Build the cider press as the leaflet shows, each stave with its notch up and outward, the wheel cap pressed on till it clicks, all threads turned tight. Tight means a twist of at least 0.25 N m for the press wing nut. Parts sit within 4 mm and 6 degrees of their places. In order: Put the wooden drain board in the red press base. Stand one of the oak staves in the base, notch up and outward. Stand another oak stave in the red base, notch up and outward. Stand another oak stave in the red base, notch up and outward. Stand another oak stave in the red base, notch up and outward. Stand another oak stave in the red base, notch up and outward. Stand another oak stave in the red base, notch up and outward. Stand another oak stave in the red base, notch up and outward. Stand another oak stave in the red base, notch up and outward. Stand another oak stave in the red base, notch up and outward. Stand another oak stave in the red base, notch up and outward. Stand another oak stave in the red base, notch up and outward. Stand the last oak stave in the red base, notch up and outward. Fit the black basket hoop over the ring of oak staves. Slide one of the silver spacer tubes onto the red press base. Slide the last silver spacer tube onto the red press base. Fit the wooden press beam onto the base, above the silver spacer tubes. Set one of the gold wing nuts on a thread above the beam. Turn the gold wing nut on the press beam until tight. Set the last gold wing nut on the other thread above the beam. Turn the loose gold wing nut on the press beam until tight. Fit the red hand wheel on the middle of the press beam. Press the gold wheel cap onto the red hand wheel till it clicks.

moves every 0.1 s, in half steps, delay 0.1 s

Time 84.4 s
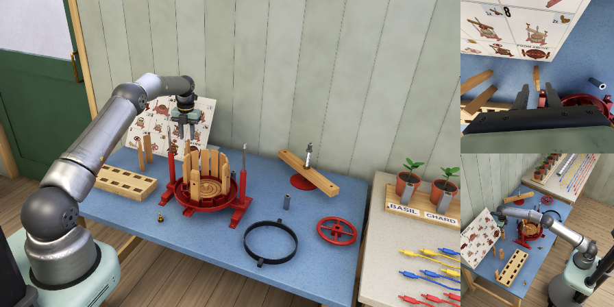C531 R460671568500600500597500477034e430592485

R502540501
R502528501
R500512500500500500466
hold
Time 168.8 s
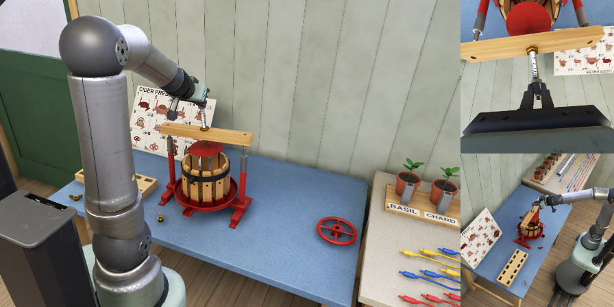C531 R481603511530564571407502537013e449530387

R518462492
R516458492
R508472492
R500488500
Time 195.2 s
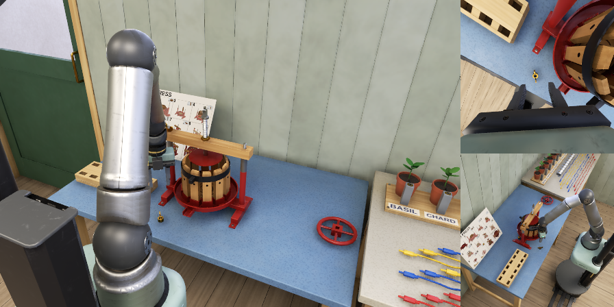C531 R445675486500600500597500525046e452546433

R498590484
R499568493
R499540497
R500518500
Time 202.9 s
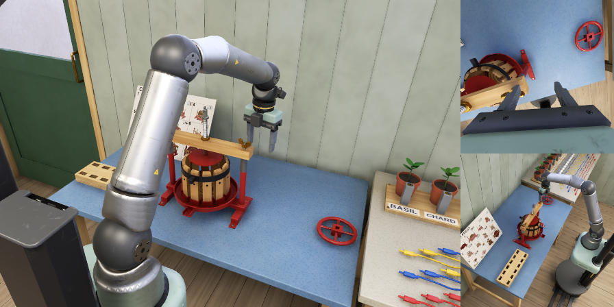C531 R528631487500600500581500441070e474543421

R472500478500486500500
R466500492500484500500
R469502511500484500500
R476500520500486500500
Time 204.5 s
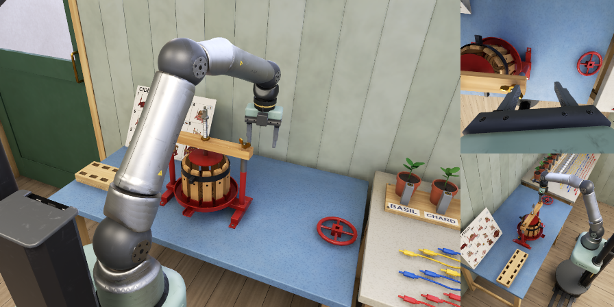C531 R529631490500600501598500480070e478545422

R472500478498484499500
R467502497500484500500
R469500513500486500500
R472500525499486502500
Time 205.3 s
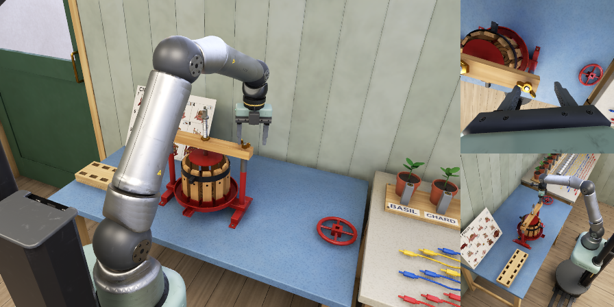C531 R522631498500600499600500501070e477546425

R528500527502488501500
R531500509502486501500
R531500493503486499500
R529500482501488498500
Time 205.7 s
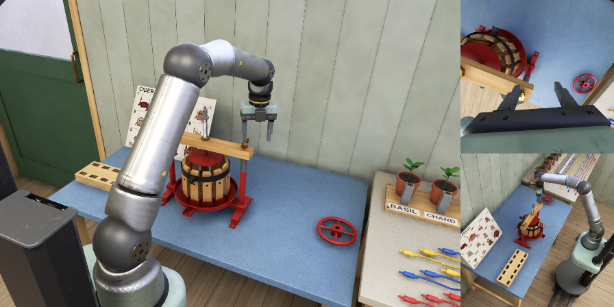C531 R528631501499600500599501512070e481549427

R519500469501488498500
R506500466500486500500
R496500464498486499500
R484500472500484500500
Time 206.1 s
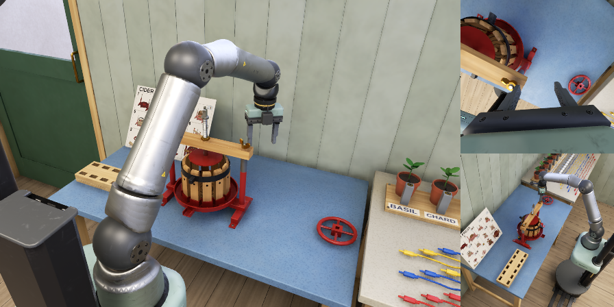C531 R530632494500600500598500521070e481546423

R471500486500484500500
R466500499497486501500
R464500518497486501500
R468500530500486500500
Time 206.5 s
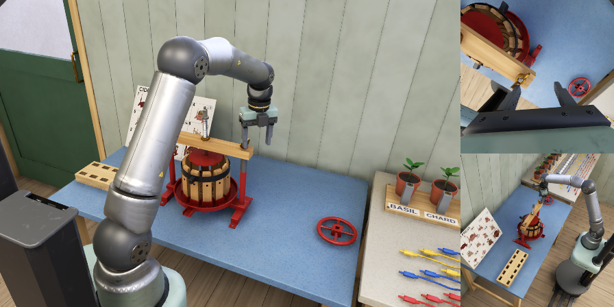C531 R523631495500600500594500533069e478544421

R477500540500486500500
R487500547499486502500
R502502542499486502500
R515502532502486501500
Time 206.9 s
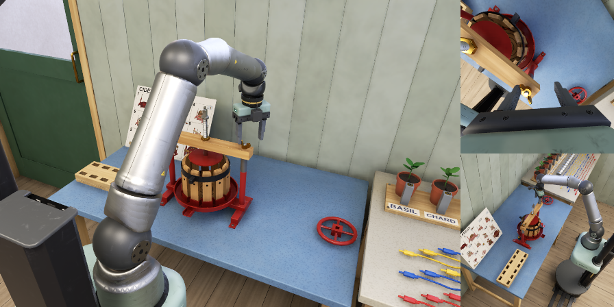C531 R521632503500600499590501543070e479548427

R525500519503488499500
R532500507501488498500
R534500492500486500500
R531500478500486500500
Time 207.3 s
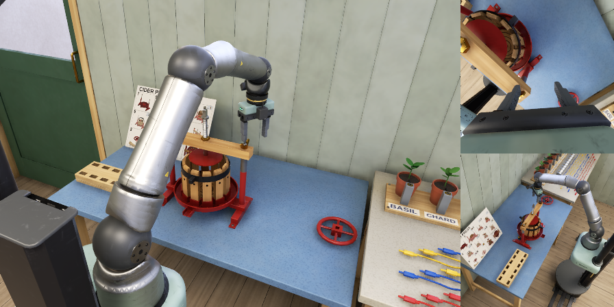C531 R526632505500600500586500552070e483551428

R518500468500486500500
R508500464500486500500
R494500467500486500500
R480502476500486500500
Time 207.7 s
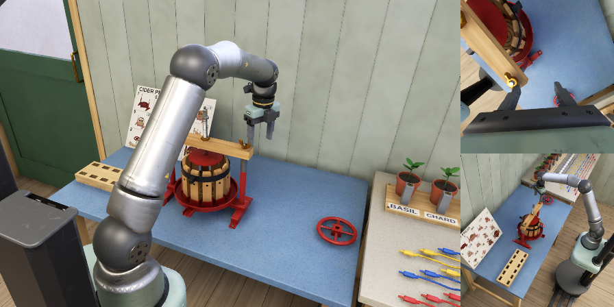C531 R528632498500600501579500561069e483548424

R468500489498486499500
R461500499498486499500
R458500517500486500500
R464500524499486502500
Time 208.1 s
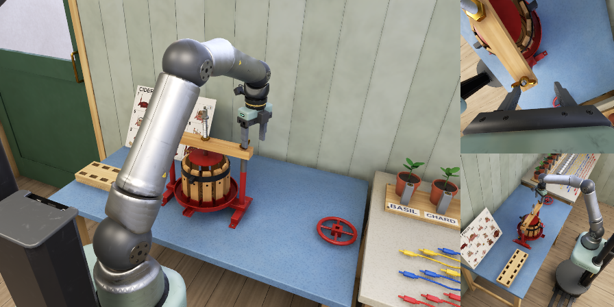C531 R522632498501600500573499568069e480546422

R471502512
R480502490500498500486
R488498476
R490498476
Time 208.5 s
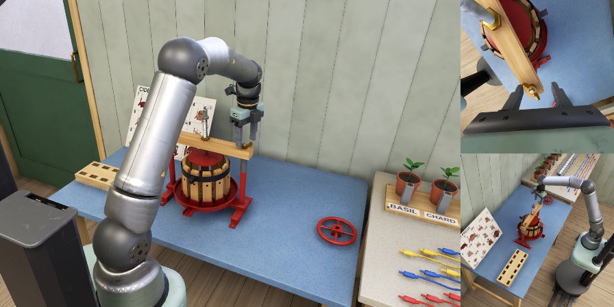C531 R516632496501600500570500571056e478544420

R493500486
hold
hold
hold
R500510500500496500500
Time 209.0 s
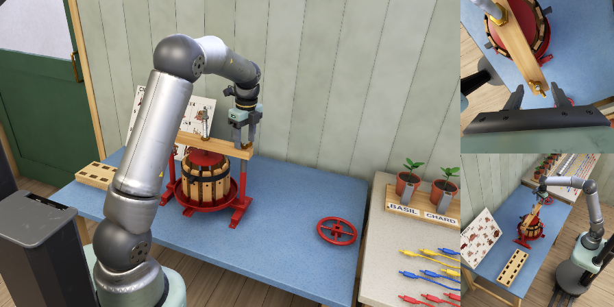C531 R516632495500600500570500571056e477543419

R501520498500492500460
R501514498500494500460
R500504500500498500460
R498500499499500502479
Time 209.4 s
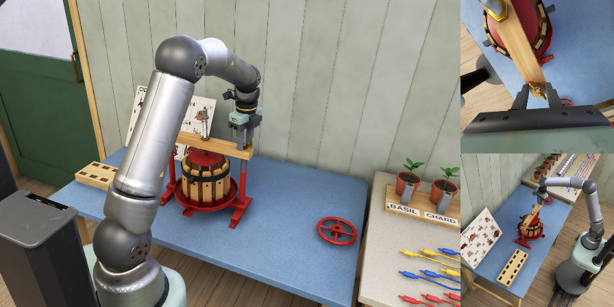C531 R516635495500600500568500574019e478544420

hold
hold
R498500499500506500500
R498500499500540500500
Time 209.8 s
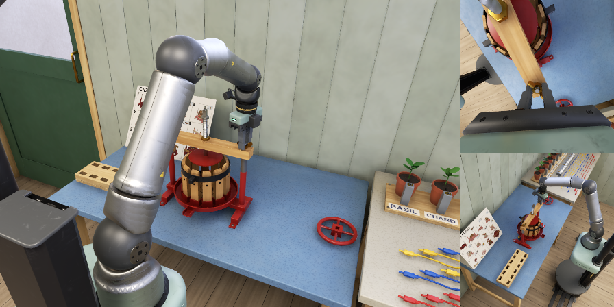C531 R516635495500600500568500573019e478544420

R498500499500576500500
R498500499500592500500
R498500499500596500500
R498500499500596500500
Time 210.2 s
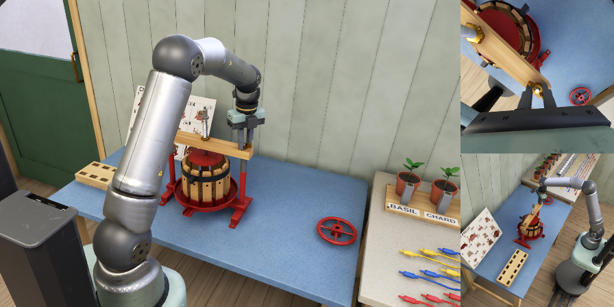C531 R516635495500600500599500517019e475543421

R498500499500596500500
R498500499500596500500
R498500499500596500500
R498500499500596500500
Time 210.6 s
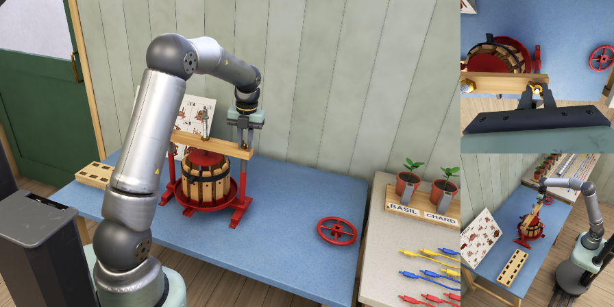C531 R516635495500600500585500447019e471543423

R498500499500590500500
R498500499500556500500
R498500499500522500500
hold
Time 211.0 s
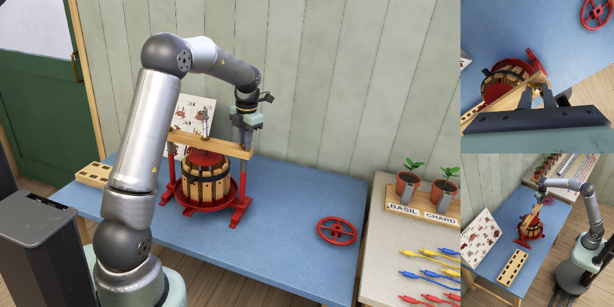C531 R516635495500600500557500418020e470543424

hold
R498500499500506500516
hold
hold
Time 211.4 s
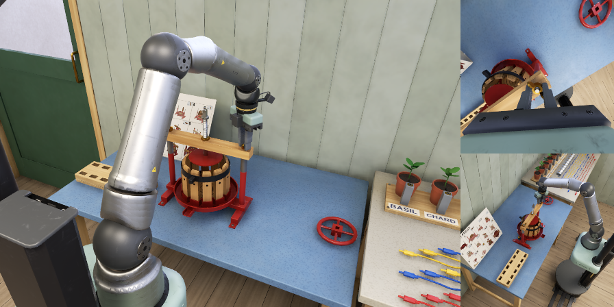C531 R516635495500600500556500417036e469543424

hold
R501486498
R503464497
R523450492500496500522
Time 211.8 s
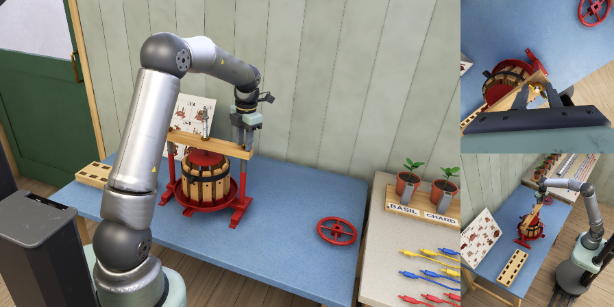C531 R516631495500600500555500416036e469543423

R554452484499488502500
R587472473499482502500
R607502467500478500500
R612528465500476500500
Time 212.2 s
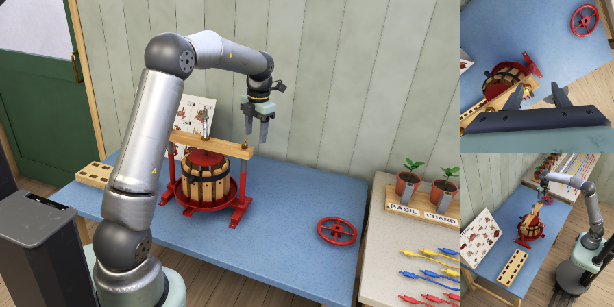C531 R533625490500600500565500424058e476545423

R612544465500474500500
R607554467501476498500
R603560467501478498500
R600566468500478500500
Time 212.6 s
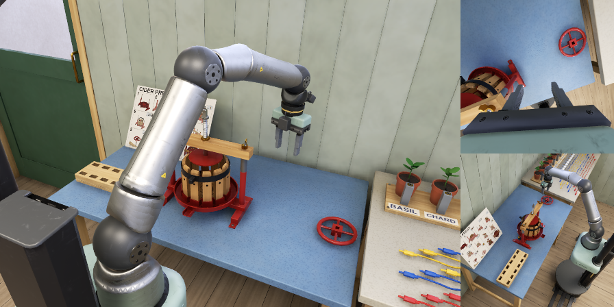C531 R555635483500600500577500436058e491553426

R599574470500478500500
R592578471501480498500
R588582472501482498500
R582590474501482498500
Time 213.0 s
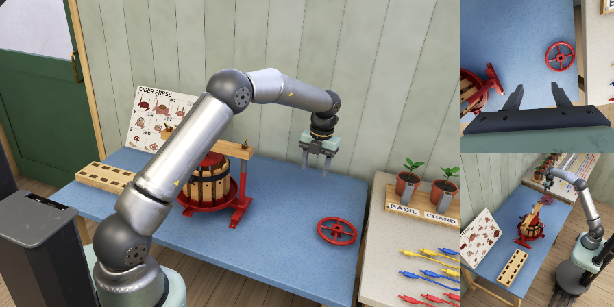C531 R579653476499600500587500451058e508568428

R577596476501482498500
R567600480501486498500
R556606485501488498500
R541604489500490500500
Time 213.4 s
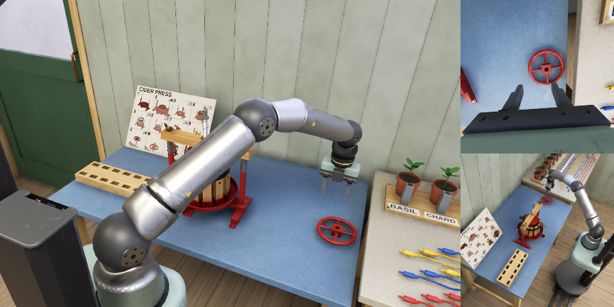C531 R594676471500600500592500461058e521586428

R525592493
R510570498501498498500
R503544499
R500522500
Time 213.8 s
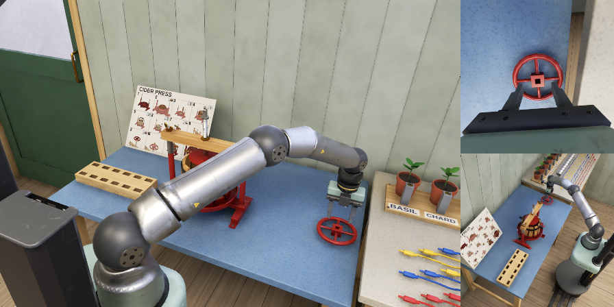C531 R597692470500600500593500464058e526597429

R499510502
hold
R500500500
hold
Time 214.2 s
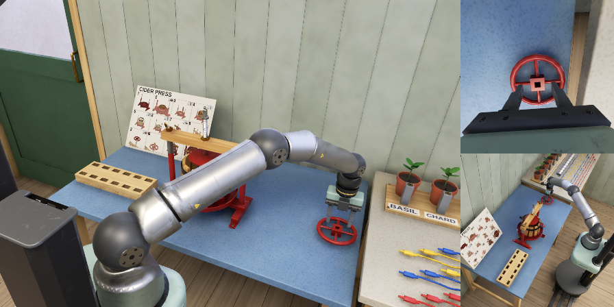C531 R597693470500600500593500464058e526598429

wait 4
R500518496
R498534495
R499532497
R500518500
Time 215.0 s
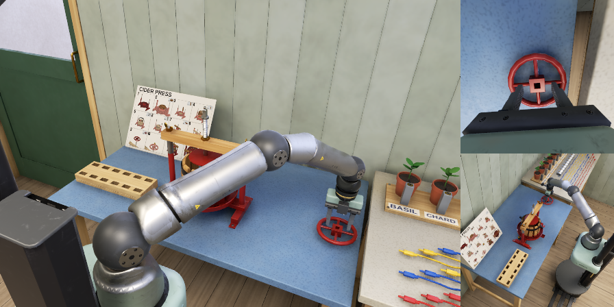C531 R597698470500600500593500464058e526600429

hold
hold
R500500500500500500460
R500500500500500500460
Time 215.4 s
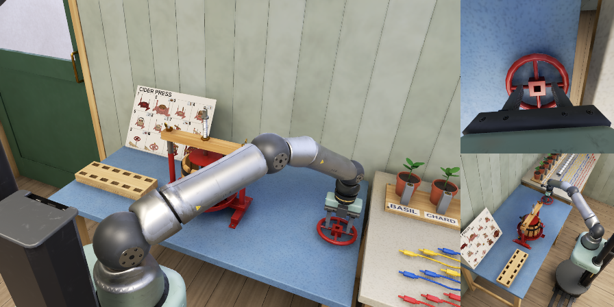C531 R597699470500600500593500464052e527601429

R500500500500500500463
hold
R500496500
R500480500
R497454501
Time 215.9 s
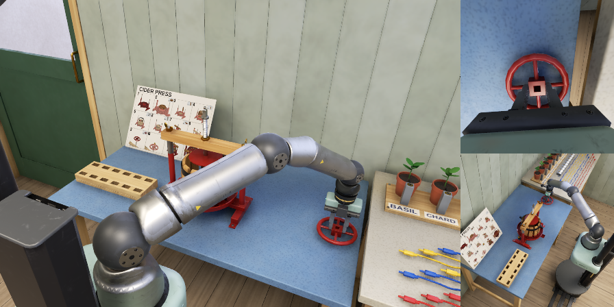C531 R597699469500600500593500464034e526600429

R492422503
R482400508
R467394512
R454396517
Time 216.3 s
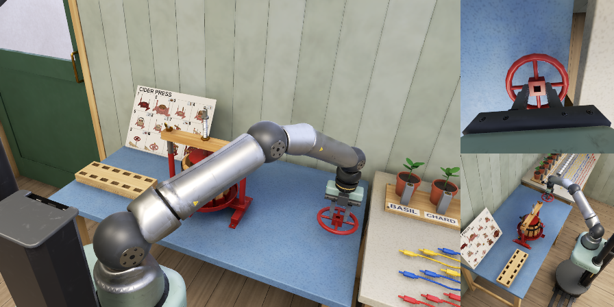C531 R594682471500600500593500464034e521586428

R446402521500502500500
R441404523
R434408522
R432412523
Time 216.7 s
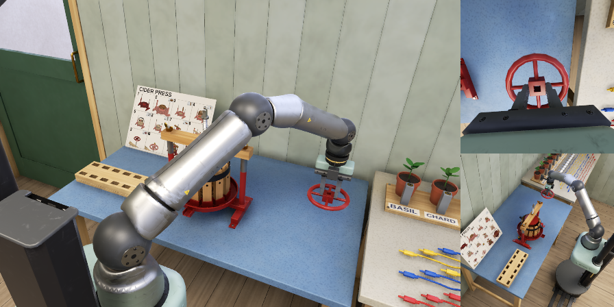C531 R582661475500600500593500463034e510569427

R431414525
R428416526
R426418527
R423420529
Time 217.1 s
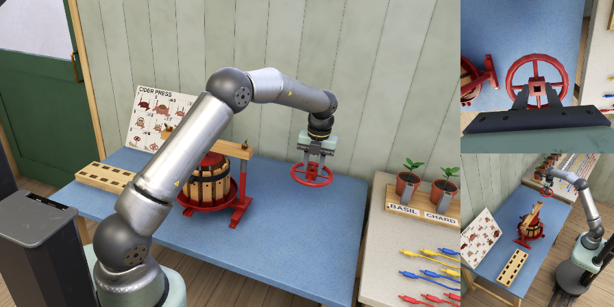C531 R564641481500600500593500463034e497557425

R423422529
R421424528500502500500
R419424529
R418426531
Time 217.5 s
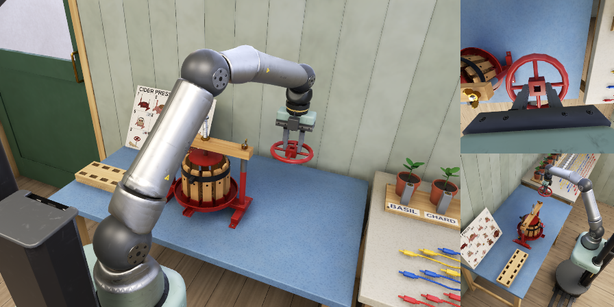C531 R548626486500600500593500462034e485548422

R418428531
R418432531
R415432532
R413434531
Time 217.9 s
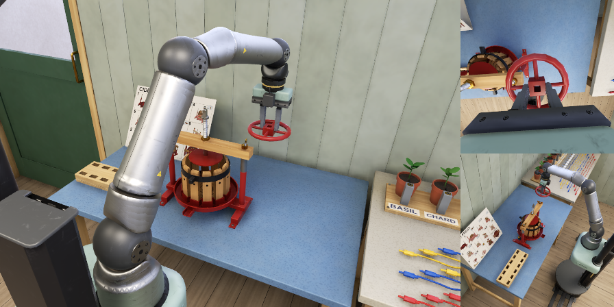C531 R527609494500600500593500462034e475543420

R413436531500502500500
R413440533
R410444534
R406448532
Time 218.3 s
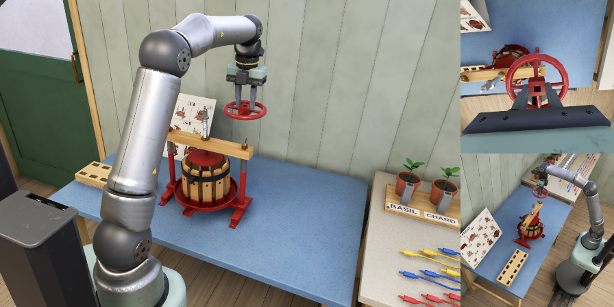C531 R510598500500600500592500461034e468541419

R406454534
R406468534
R419494529
R440518520
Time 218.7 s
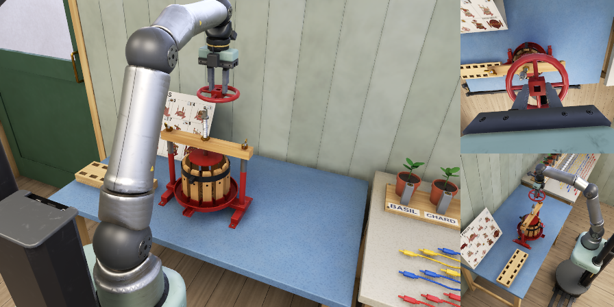C531 R487591508501600500592499461034e462540421

R467534512
R490536504
R500522500
R501506498
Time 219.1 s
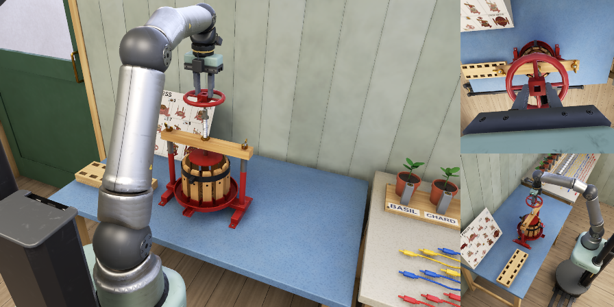C531 R483598509500600500592500461034e460540421

R499500497500502500500
R500498500
hold
hold
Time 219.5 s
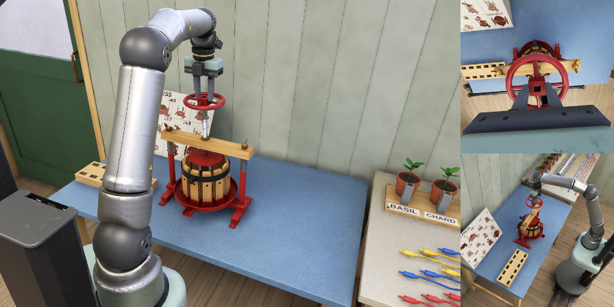C531 R483599509500600500592500460034e460540421

R500500500
R500506500
R500518500
R500526500
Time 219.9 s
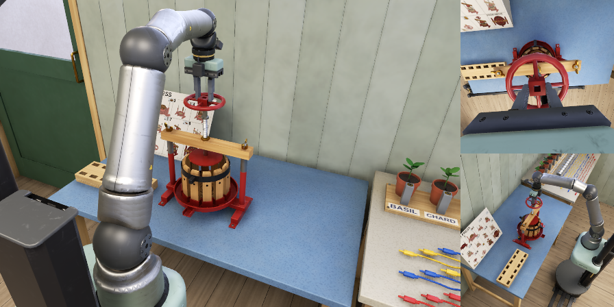C531 R483600509500600500592500460034e461540422

R501524498
R501518498
R501518498
R500522500
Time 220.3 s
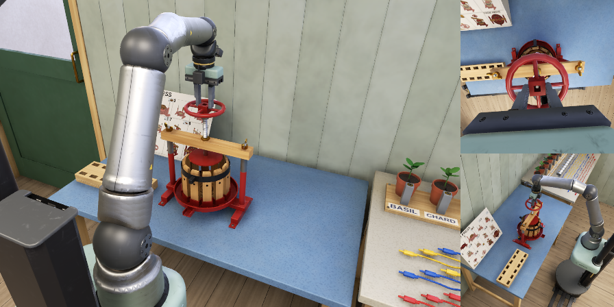C531 R483606509500600500592500460034e461540422

R500514500
hold
hold
R500500500500500500514
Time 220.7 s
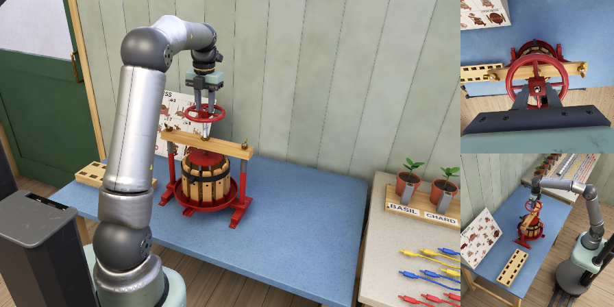C531 R483609509500600500592500460034e461541422

hold
hold
hold
R498496499
R498480499499500502500
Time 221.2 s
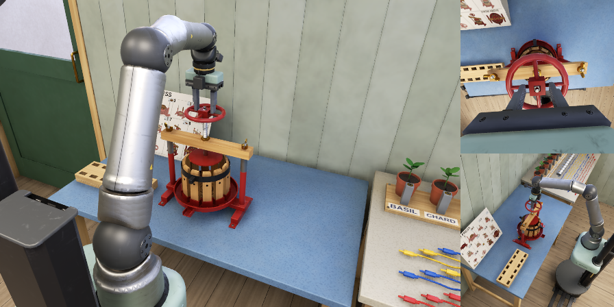C531 R483609509500600500592500460048e461541422

R498464499497496503486
R500460496490488504500
R500466496484484506500
R501484498488488504500
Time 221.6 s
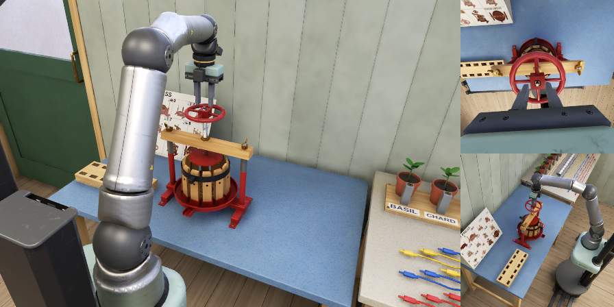C531 R483601509497600493595500467034e462542425

R501498498493494501500
hold
R500502500
hold
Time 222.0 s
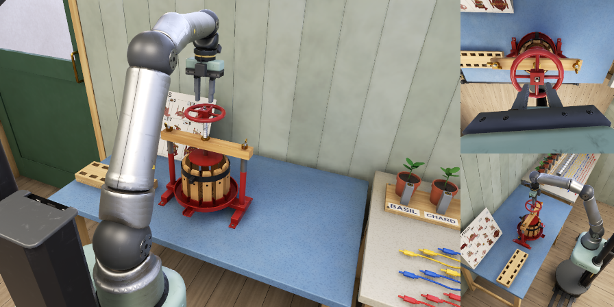C531 R483601508497599490595500470034e463543427

hold
hold
B500502500
B500510500
B500522500
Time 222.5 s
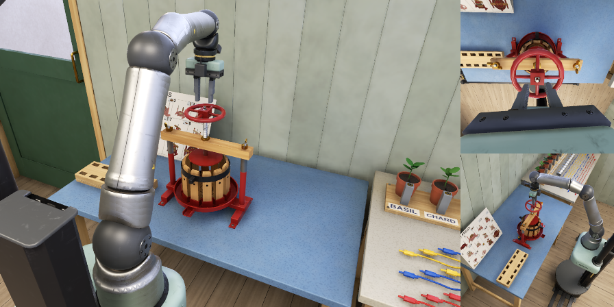C531 R482601509497599490595500470034e461543427

B500535500
B500544500
B500552500
B500558500
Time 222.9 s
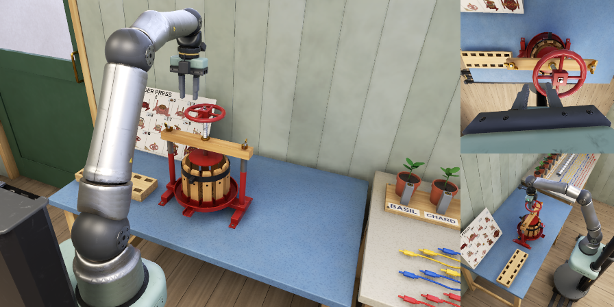C531 R461601518497599490595500470034e444543435

B500562500
B499563500
B499562500
B500560500
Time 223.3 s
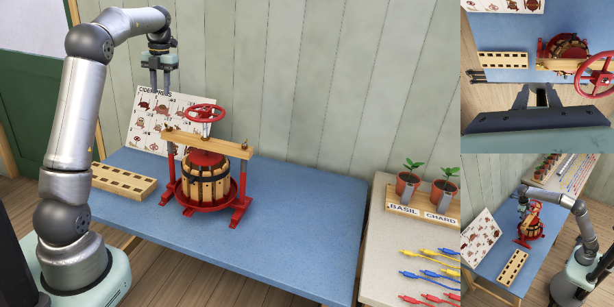C531 R438600528497599490595500470034e418543446

B500555500
B500548500
B500539500
B500529500
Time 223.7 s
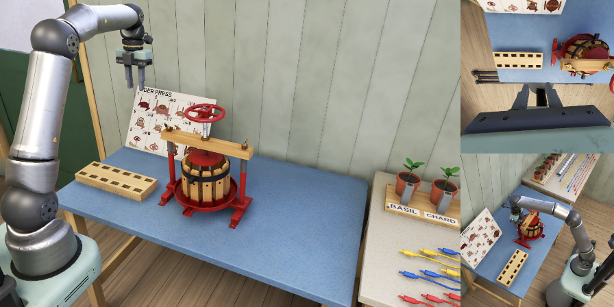C531 R417601537497599490595500470034e398543455

B500518500
B500507500
hold
hold
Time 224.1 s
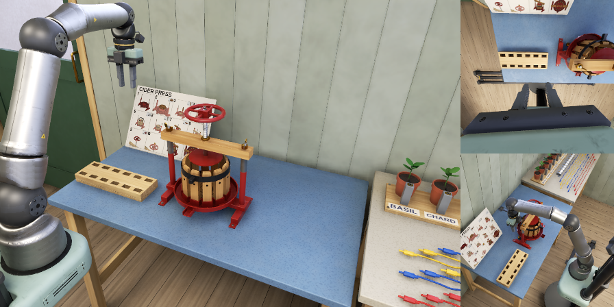C531 R414601538497599490595500470034e394543457

hold
hold
hold
R507500509495494502500
R518504520490486504500
